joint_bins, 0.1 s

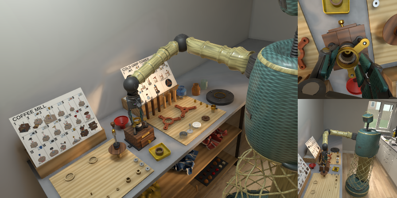R joints 99 52 73 103 -87 -79 -51, 747 -269 178, 1 0 -100, 98 21 1, 51. Torso joints 711. Base. Camera 585 813 968, 6 -85 -52, -99 0 -11

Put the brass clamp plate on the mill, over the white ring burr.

128 128 128 128 128 129 128 102 128 128 128 128
